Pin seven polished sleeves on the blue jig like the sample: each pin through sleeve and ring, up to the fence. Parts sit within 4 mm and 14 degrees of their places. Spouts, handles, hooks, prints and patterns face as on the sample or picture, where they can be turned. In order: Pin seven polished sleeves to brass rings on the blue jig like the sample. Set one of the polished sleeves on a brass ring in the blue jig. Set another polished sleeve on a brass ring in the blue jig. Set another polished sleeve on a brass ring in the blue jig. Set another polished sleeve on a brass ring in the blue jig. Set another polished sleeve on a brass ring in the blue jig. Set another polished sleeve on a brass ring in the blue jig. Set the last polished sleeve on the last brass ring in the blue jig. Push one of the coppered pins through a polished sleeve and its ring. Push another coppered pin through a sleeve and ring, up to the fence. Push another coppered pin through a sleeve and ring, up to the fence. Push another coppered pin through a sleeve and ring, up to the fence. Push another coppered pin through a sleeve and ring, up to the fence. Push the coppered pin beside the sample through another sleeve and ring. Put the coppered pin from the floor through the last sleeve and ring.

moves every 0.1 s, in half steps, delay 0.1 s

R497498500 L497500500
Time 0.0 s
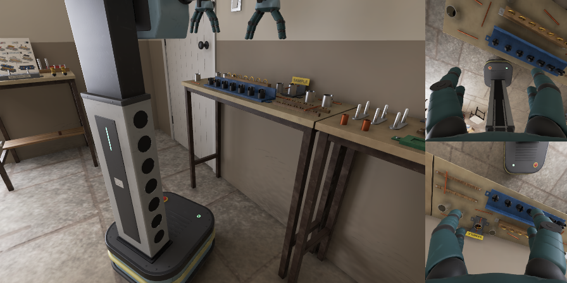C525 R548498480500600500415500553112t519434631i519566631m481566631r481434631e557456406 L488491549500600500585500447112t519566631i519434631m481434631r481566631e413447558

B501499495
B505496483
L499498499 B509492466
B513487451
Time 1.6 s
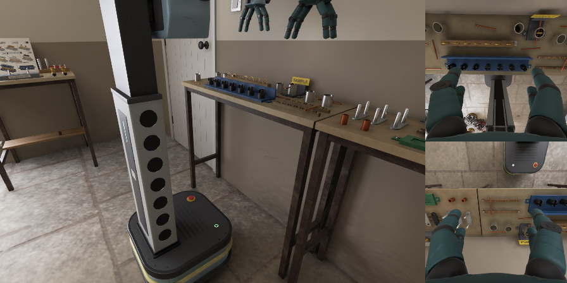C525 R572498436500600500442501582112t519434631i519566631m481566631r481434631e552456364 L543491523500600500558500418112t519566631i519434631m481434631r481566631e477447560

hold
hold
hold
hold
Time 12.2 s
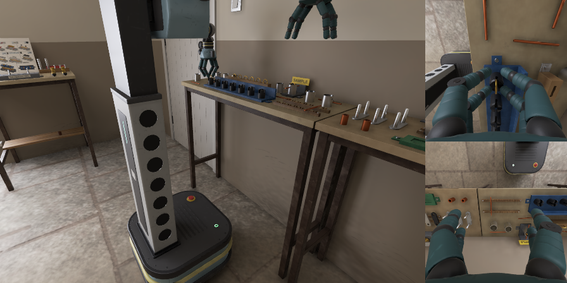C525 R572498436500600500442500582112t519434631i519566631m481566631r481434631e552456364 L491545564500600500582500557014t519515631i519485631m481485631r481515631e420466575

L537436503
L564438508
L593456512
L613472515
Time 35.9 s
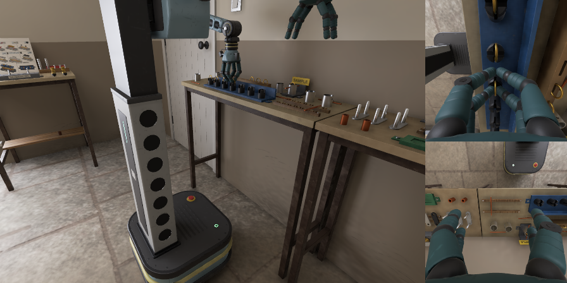C525 R572498436500600500442500582112t519434631i519566631m481566631r481434631e552456364 L519546525500600500582500557000t519508631i519492631m481491631r481508631e462470571

Lt500506500i500493500m500492500r500509500
Li500497500m500496500r500504500
Lm500499500r500501500
Lm500501500r500499500
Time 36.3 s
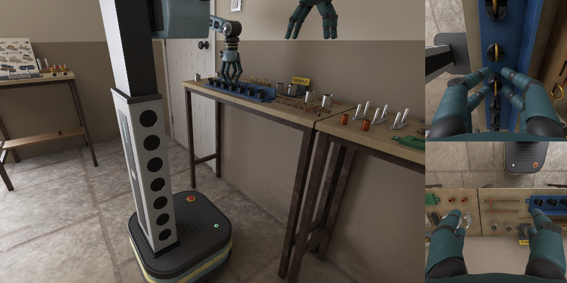C525 R572498436500600500442500582112t519434631i519566631m481566631r481434631e552456364 L519546525500600500582500557015t519516631i519485631m481482631r481517631e462470571

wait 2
L497492500m500501500r500499500
L499480501t500499500m500502500r500499500
L506458506
L517438511m500501500
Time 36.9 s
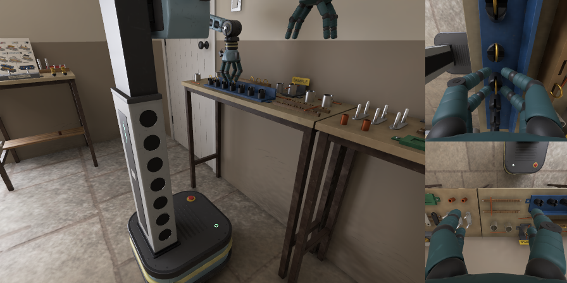C525 R572498436500600500442500582112t519434631i519566631m481566631r481434631e552456364 L519545525500600500582500557015t519516631i519485631m481484631r481516631e461470571

L545432529
L572440544500502500500
L597460559
L606480564
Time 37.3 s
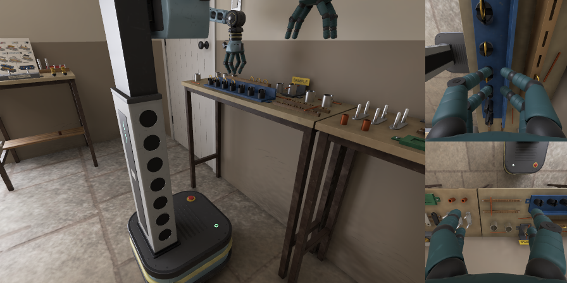C525 R572498436500600500442500582112t519434631i519566631m481566631r481434631e552456364 L524536528500600500582500557014t519515631i519485631m481485631r481515631e463466570

L594502559
L572516544
L542526529
L518528513
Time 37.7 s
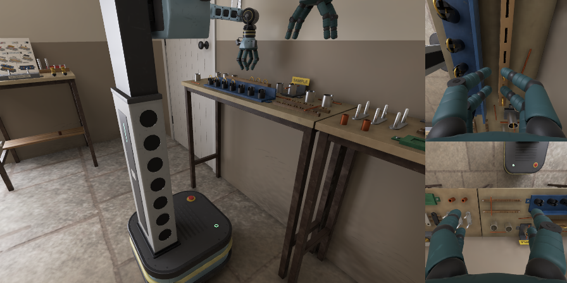C525 R572498436500600500442500582112t519434631i519566631m481566631r481434631e552456364 L541533537499600499582501557014t519515631i519485631m481485631r481515631e472466566

L503520506
hold
hold
hold
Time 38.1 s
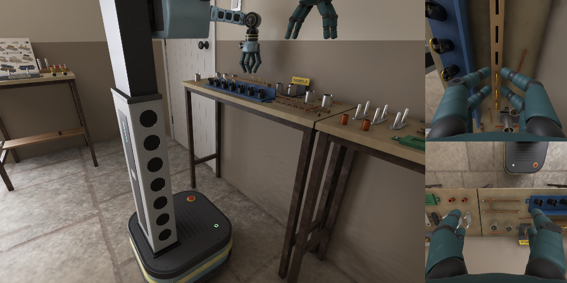C525 R572498436500600500442500582112t519434631i519566631m481566631r481434631e552456364 L544537540500600500582500557014t519515631i519485631m481485631r481515631e473468564

hold
L499510501
L499520504
L499530504
L497532503
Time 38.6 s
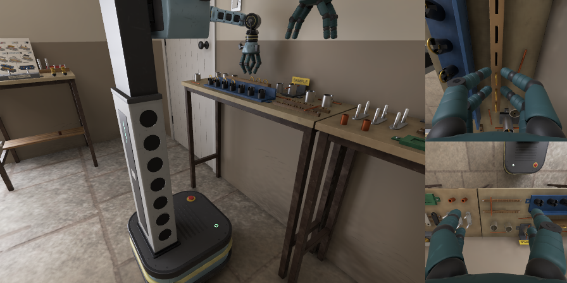C525 R572498436500600500442500582112t519434631i519566631m481566631r481434631e552456364 L545539540500600500582500557014t519515631i519485631m481485631r481515631e473469564

L497530503
L497526503
L497518500
L497512500
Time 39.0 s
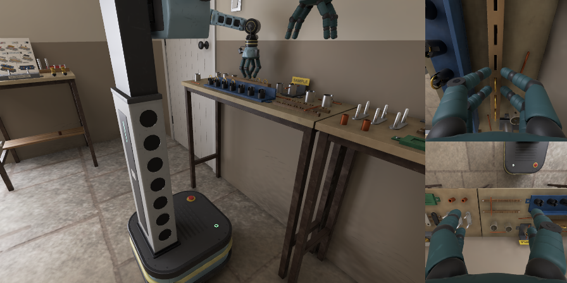C525 R572498436500600500442500582112t519434631i519566631m481566631r481434631e552456364 L545544541500600500582500557014t519515631i519485631m481485631r481515631e474471564

hold
hold
hold
Lt500495500i500505500m500505500r500495500
hold
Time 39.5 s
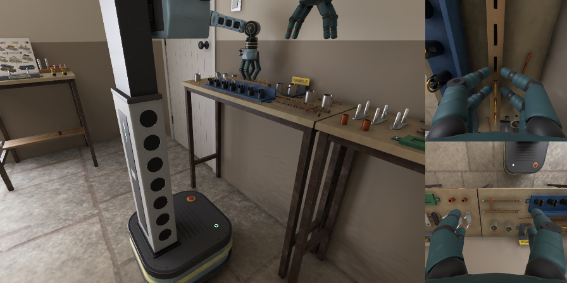C525 R572498436500600500442500582112t519434631i519566631m481566631r481434631e552456364 L545546541500600500582500557014t519515631i519485631m481485631r481515631e474472564

Lt500495500i500505500r500495500
Lt500495500i500505500m500505500r500495500
Lt500495500i500505500m500505500r500495500
Lt500495500i500505500r500495500
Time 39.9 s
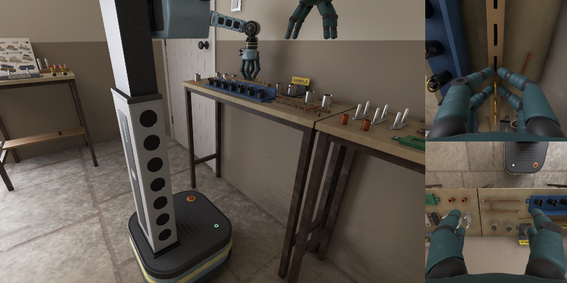C525 R572498436500600500442500582112t519434631i519566631m481566631r481434631e552456364 L545546541500600500582500557003t519509631i519490631m481490631r481510631e474472564

Lt500499500i500501500m500501500r500499500
Lt500498499i500503499m500502499r500498499
Lt500498499r500498499
hold
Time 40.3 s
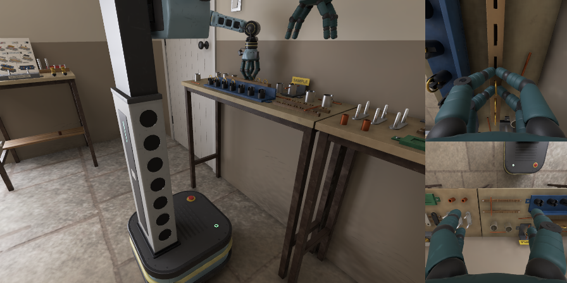C525 R572498436500600500442500582112t519434631i519566631m481566631r481434631e552456364 L545546541500600500582500557000t519506631i519492632m481493631r481507631e474472564

hold
Li500503499
L497496500
L496490499
L493476493
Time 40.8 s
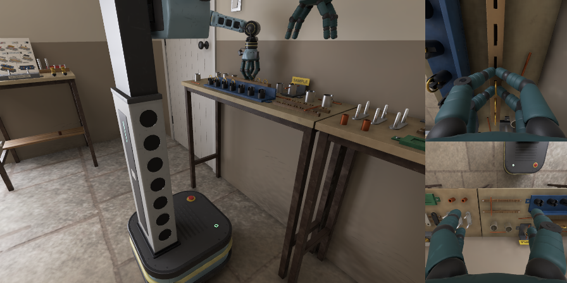C525 R572498436500600500442500582112t519434631i519566631m481566631r481434631e552456364 L545546541500600500582500557000t519506631i519492632m481494630r481506631e474472564

L485456479
L472446457r500500499e490472510
L455454429m500501500r500501500e491474508
L444470406m500499500e494480506
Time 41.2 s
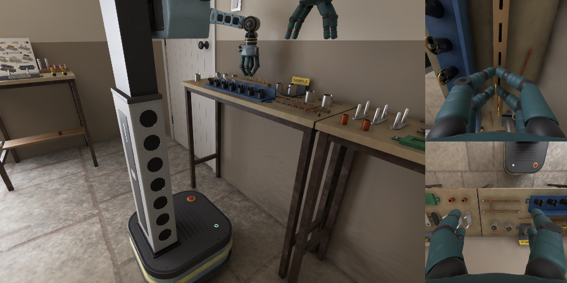C525 R572498436500600500442500582112t519434631i519566631m481566631r481434631e552456364 L543540538500600500582500557000t519506631i519492632m481494630r481506630e473469565

L436486392m500499500
L437496393
L444506406m500501500
L457514428r500499500
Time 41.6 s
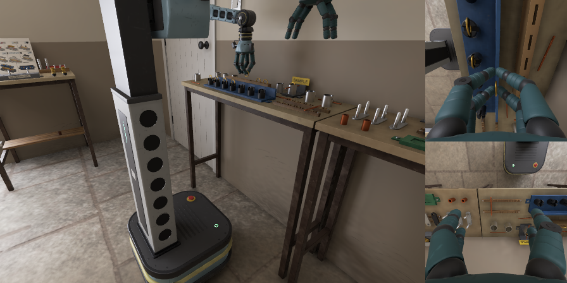C525 R572498436500600500442500582112t519434631i519566631m481566631r481434631e552456364 L534536521501600501582499557000t519506631i519492632m481493631r481507631e472466565

L471518453
L483518477
L490512490
hold
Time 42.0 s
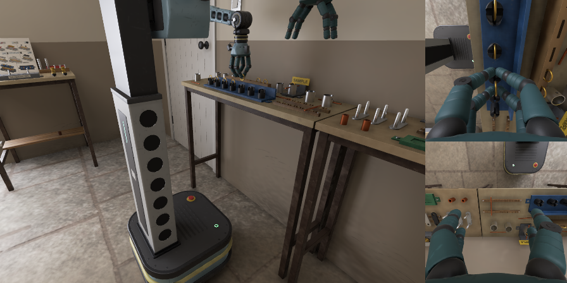C525 R572498436500600500442500582112t519434631i519566631m481566631r481434631e552456364 L528539512500600501582499557000t519506631i519492632m481493631r481507631e474468564

hold
hold
hold
L499500501
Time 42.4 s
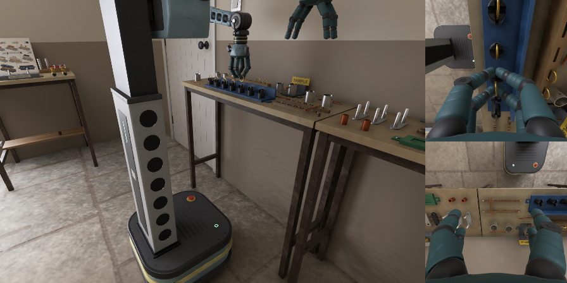C525 R572498436500600500442500582112t519434631i519566631m481566631r481434631e552456364 L528540511500600500582500557000t519506631i519492632m481493631r481507631e474469564

Lm500502500r500498500
L499502501
L499508501
L499516501m500500499r500500499
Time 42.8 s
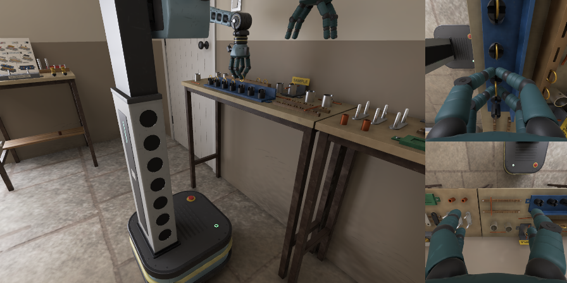C525 R572498436500600500442500582112t519434631i519566631m481566631r481434631e552456364 L528540512500600500582500557000t519506631i519492632m481494631r481506631e474469564

L499522501
L497524500
L497522500m500499500r500501500
L497518500
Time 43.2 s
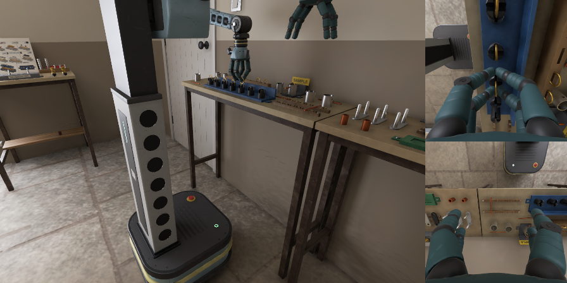C525 R572498436500600500442500582112t519434631i519566631m481566631r481434631e552456364 L528543512500600500582500557000t519506631i519492632m481494630r481506630e475470563

L497514500
hold
Lt500502500i500500499m500497500r500503500
L499500501t500506500i500495499m500493500r500507500
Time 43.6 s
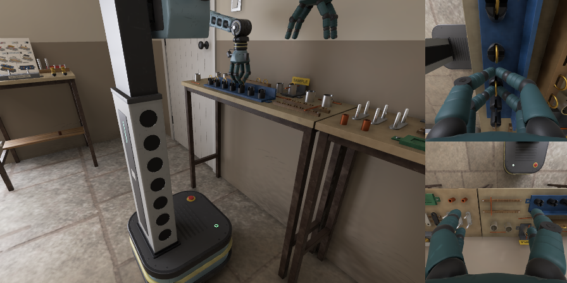C525 R572498436500600500442500582112t519434631i519566631m481566631r481434631e552456364 L528546511500600500582500557000t519506631i519492632m481493631r481507631e475472563

Lt500508500i500493500m500492501r500508501
Lt500507500
Li500496500
Lm500498500r500502500
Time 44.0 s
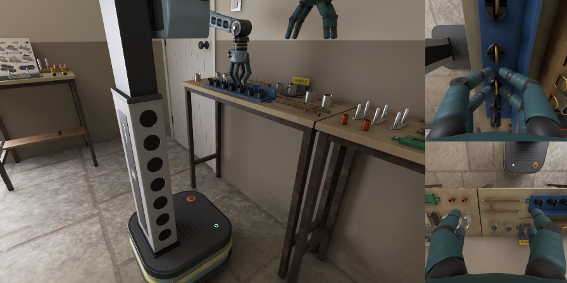C525 R572498436500600500442500582112t519434631i519566631m481566631r481434631e552456364 L528546512500600500582500557010t519513631i519487631m481486631r481514631e475472563

Lm500499500r500501500
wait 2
R496498504500498500500t500508500i500492500m500492500r500508500 L497496500m500501500
R496498510500494500500t500512500i500488500m500488500r500512500 L497490500
R496498527500484500500t500511500i500489500m500489500r500511500 L496472501
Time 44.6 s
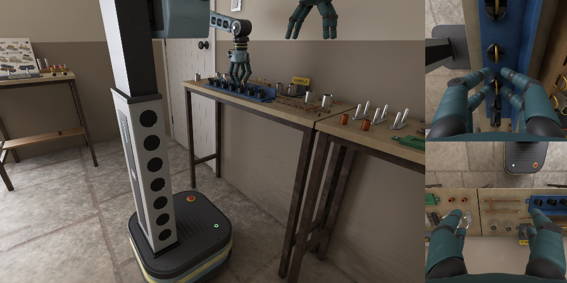C525 R572498436500600500442500581112t519436631i519564631m481564631r481436631e552456364 L528546512500600500582500557013t519515631i519485631m481484631r481516631e475472563

R493500544500474500500t500511499i500489499m500489499r500511499 L491454508
R490500564500464500500t500511500i500489500m500489500r500511500 L481434524
R488498576500458500500t500511500i500489500m500489500r500511500 L467422544
R487498583501454499500t500512500i500488500m500488500r500512500 L450422569
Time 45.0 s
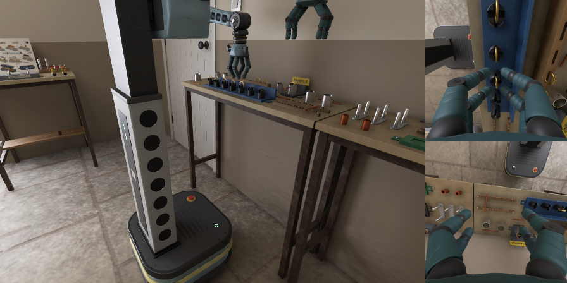C525 R571499444500600499430500571079t519453631i519548631m481548631r481452631e555452368 L527538514500600500582499557013t519515631i519485631m481485631r481516631e473469565

R485498585501452499500t500512500i500489500m500489500r500511500 L434430590
R485498585501450499500t500512500i500489500m500489500r500511500 L424450603
R485498585503450500500t500512500i500488500m500488500r500512500 L421468608e375480541
R487498586503450500500t500512500i500488500m500488500r500512500 L419484611e371488532
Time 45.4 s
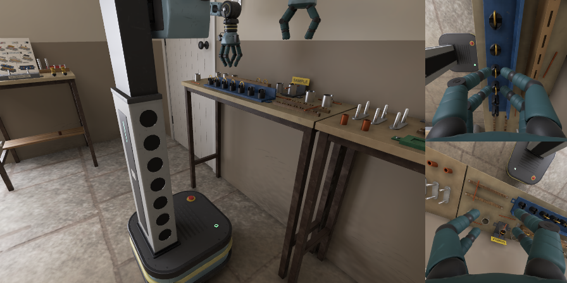C525 R570498458500600499413501549052t519467631i519536631m481536631r481464631e562446381 L517527528501600500582499557013t519515631i519485631m481485631r481516631e458463573

R488500585503450500500t500512500i500488500m500488500r500512500 L419494611e374494520
R488500585501450499500t500512500i500487500m500487500r500513500 L419500611e373500510
R487498583501450499500t500506500i500488500m500488500r500512500 L421500608e383502500
R487498583501450499500t500505500i500494500m500494500r500506500e511486585 L429500598e397500492
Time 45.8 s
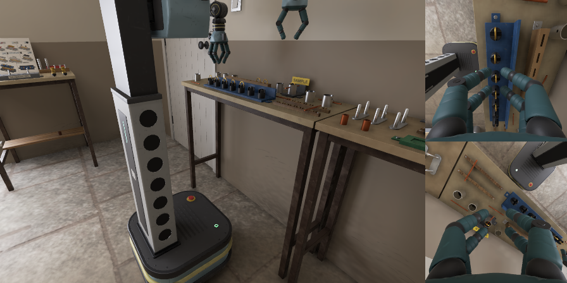C525 R568498472500600499402500522023t519482631i519522632m481522632r481478632e566442394 L504526547501600500582500557013t519515631i519485631m481485631r481516631e436461577

R488500582503452500500t500502499i500497499m500497499r500502499e506488583 L439500583
R489506583503452500500t500506498i500493497m500493497r500507497 L457500559
R491514582503450500500t500501500i500498500m500498500r500502500 L473500535
R491534582501450499500 L487500515
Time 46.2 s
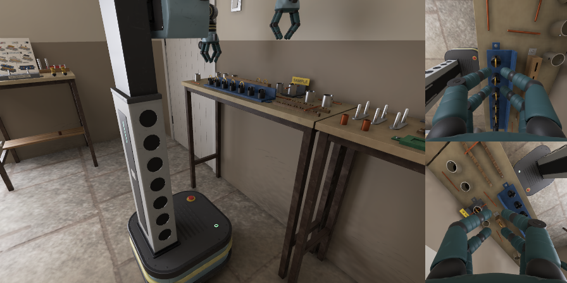C525 R566499485500600499400500498014t519486630i519516631m481516631r481483631e568440408 L495526559501600500582500557013t519515631i519485631m481485631r481516631e420461575

R489556581501450499500t500498501i500501501m500501501r500499501 L494500506
R489576581501452499500 L497500500500500500500
R489588581501452499500 L499498499
R491596576503454500500
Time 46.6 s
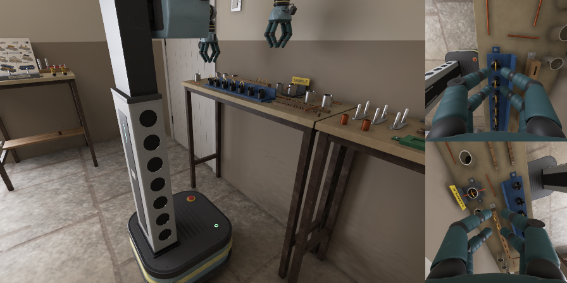C525 R565508501500600499406500466013t519485631i519515631m481515631r481485631e568444423 L493526562500600500582500557013t519515631i519485631m481485631r481516631e418462575

R491598568503458500500
R494600551503468500500
R495598532501478499500
R498590516
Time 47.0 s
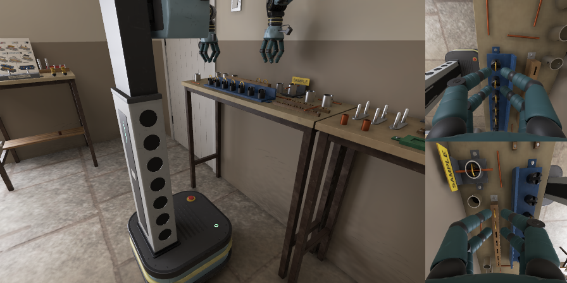C525 R563525512499600499416499445013t519485631i519515631m481515631r481485631e566452436 L493526562500600500582500557013t519515631i519485631m481485631r481516631e418462575

R500578503
R500556497
R500534497
R500516497
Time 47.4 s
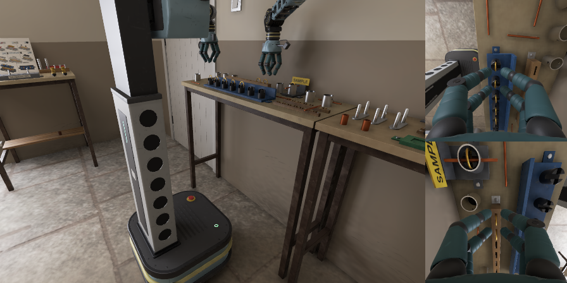C525 R563537514500600499418499442013t519485631i519515631m481515631r481485631e565459440 L493526562500600500582500557013t519515631i519485631m481485631r481516631e418462575

R500506497
hold
hold
hold
hold
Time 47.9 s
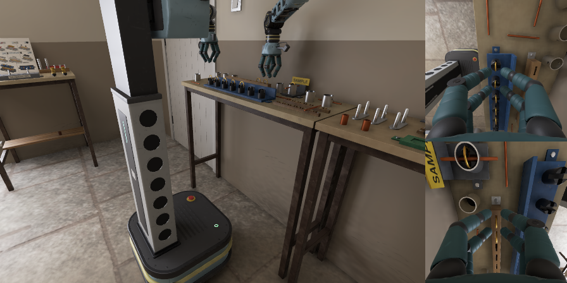C525 R563538514500600499418500443013t519485631i519515631m481515631r481485631e565461441 L493526562500600500582500557013t519515631i519485631m481485631r481516631e418462575

hold
R500496494 L501498496
hold
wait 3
R496508499
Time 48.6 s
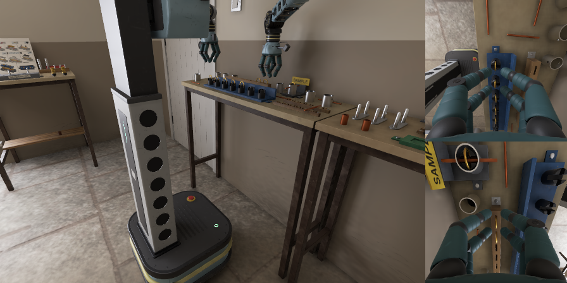C525 R564538513500600499418500443013t519485631i519515631m481515631r481485631e565460440 L494526561500600500582500557013t519515631i519485631m481485631r481516631e419462575

R496516499
R497524500
R499528499
R499528499
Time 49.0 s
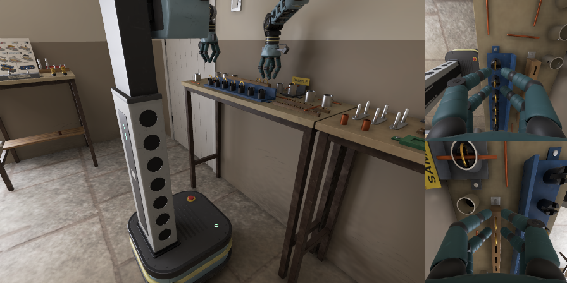C525 R563541514500600499418500443013t519485631i519515631m481515631r481485631e565461441 L494526562500600500582500557013t519515631i519485631m481485631r481516631e419462575

R500524497
R500516497503500500500
hold
R499504496
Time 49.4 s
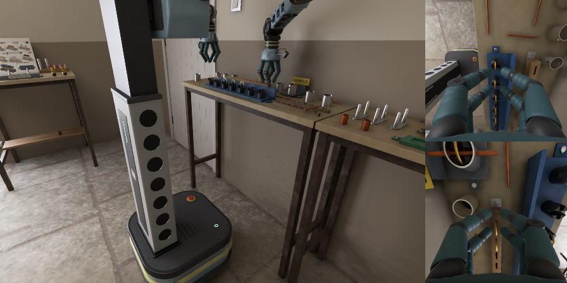C525 R563545514500600500418500443013t519485631i519515631m481515631r481485631e564464441 L494526562500600500582500557013t519515631i519485631m481485631r481516631e419462575

hold
hold
Rt500505500i500495500m500495500r500505500
hold
Rt500505500i500495500m500495500r500505500
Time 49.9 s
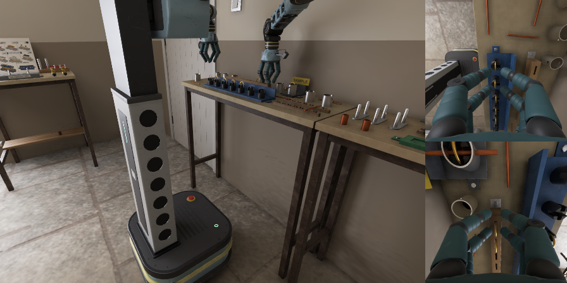C525 R563545514500600500418500443012t519486631i519514631m481514631r481485631e564464441 L494526562500600500582500557013t519515631i519485631m481485631r481516631e419462575

Rt500505500i500495500m500495500r500505500
Rt500505500i500495500m500495500r500505500
Rt500505500i500495500m500495500r500505500
Rt500501499i500498499m500498499r500502499
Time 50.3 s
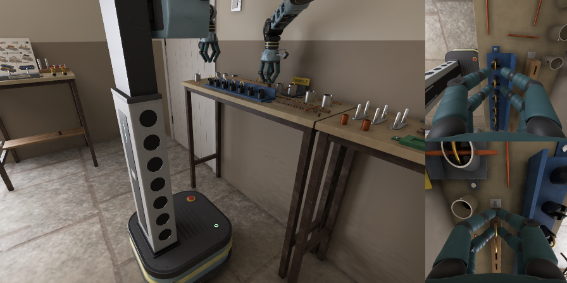C525 R563545514500600500418500443000t519493631i519508631m481508631r481491631e564464441 L494526562500600500582500557013t519515631i519485631m481485631r481516631e419462575

Rt500502499i500497499m500498499r500502499
Rt500502499m500498499r500502499
Ri500497499
hold
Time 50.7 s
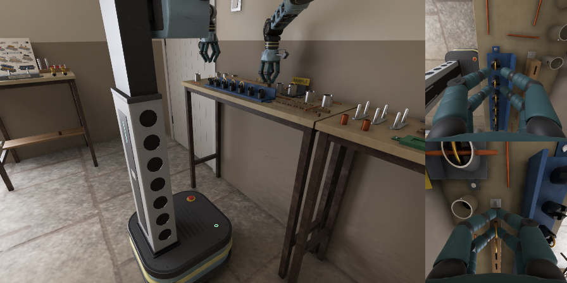C525 R563545514500600500418500443000t519494631i519507631m481506631r481494631e564464441 L494526562500600500582500557013t519515631i519485631m481485631r481516631e419462575

hold
Rm500501500r500499500
R499496499m500501500r500499500
R499488496
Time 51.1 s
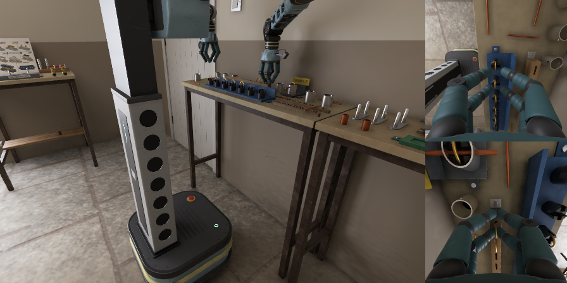C525 R563545514500600500418500443000t519494631i519507631m481505630r481494630e564464441 L494526562500600500582500557013t519515631i519485631m481485631r481516631e419462575

R497474489m500501500r500499500
R492456469e513466473 Le504500501
R483446443
R474454411
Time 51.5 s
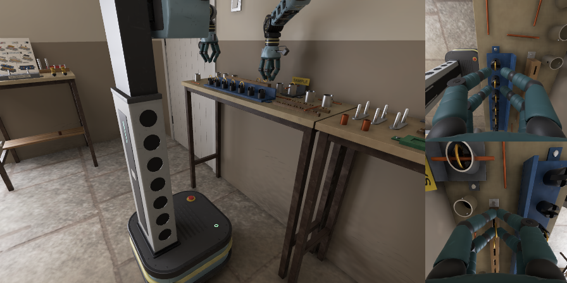C525 R562540511500600501418501443000t519494631i519507631m481507631r481493631e565462439 L494526562500600500582500557013t519515631i519485631m481485631r481516631e419462575

R466470385
R461484367
R460494365
R463504379m500499500
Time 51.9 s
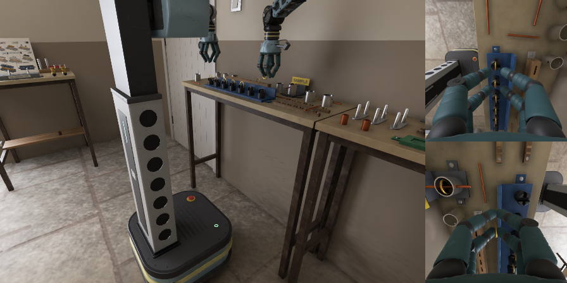C525 R558536496501600501418501443000t519494631i519507631m481507631r481493631e570455424 L494526561500600499582500557013t519515631i519485631m481485631r481516631e419462575

R470512404r500501500
R479518436
R488520465
R494516483
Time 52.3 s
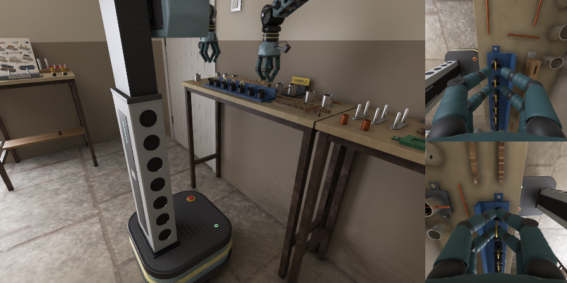C525 R553537478500600501418501443000t519494631i519507631m481507631r481493631e571455409 L494526561500600500582500557013t519515631i519485631m481485631r481516631e419462575

R499508493497500500500
hold
hold
Rm500499499r500501499
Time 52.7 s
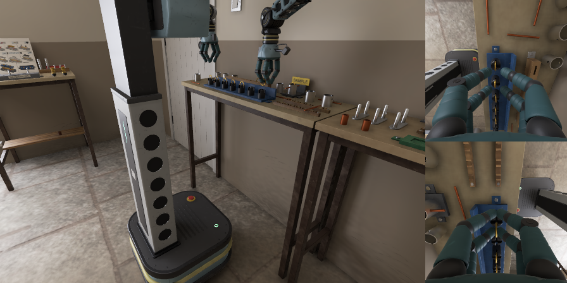C525 R552539477500600500418500443000t519494631i519507631m481507631r481493631e571455409 L494526561500600500582500557013t519515631i519485631m481485631r481516631e419462575

hold
Rm500498500r500502500
Rm500499500r500501500
R499502499
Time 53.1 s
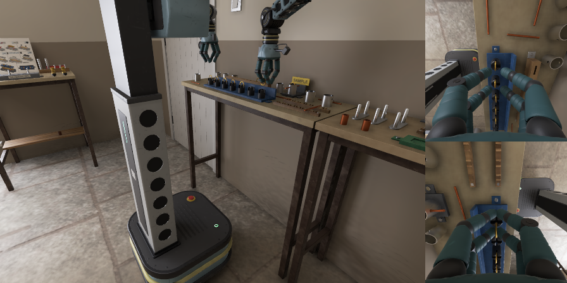C525 R552539477500600500418500443000t519494631i519507631m481506631r481494631e571455409 L494526561500600500582500557013t519515631i519485631m481485631r481516631e419462575

R497510500
R496518501
R496524501
R497526500m500501500r500499500
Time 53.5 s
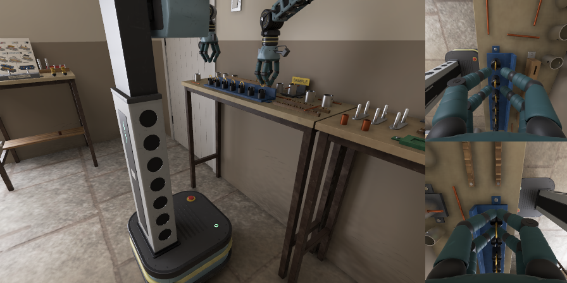C525 R552540477500600500418500443000t519494631i519507631m481506631r481494631e571456409 L494526561500600500582500557013t519515631i519485631m481485631r481516631e419462575

R499524499e500506511
R499518499
R499512499
R499506499
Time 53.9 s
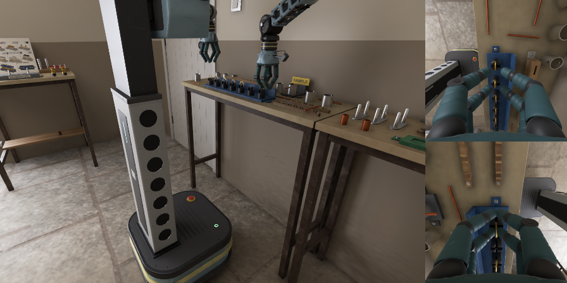C525 R552545478500600500418500443000t519494631i519507631m481507631r481493631e571457411 L494526561500600500582500557013t519515631i519485631m481485631r481516631e419462575

Rt500498500i500501500m500503500r500497500
R500502497t500493500i500505500m500507500r500493500
Rt500491500i500507500m500509500r500492500
hold
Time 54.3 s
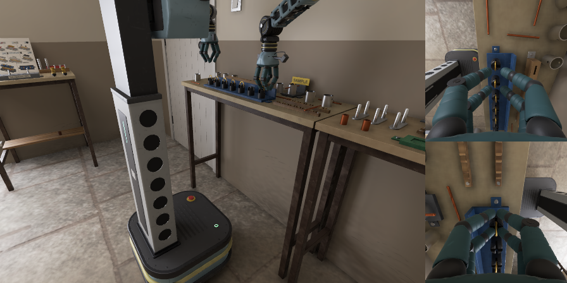C525 R552546478500600500418500443003t519490631i519510631m481511631r481489631e571458411 L494526561500600500582500557013t519515631i519485631m481485631r481516631e419462575

Ri500504500m500504500
R499498499m500501500
Rm500499500
Rm500499500
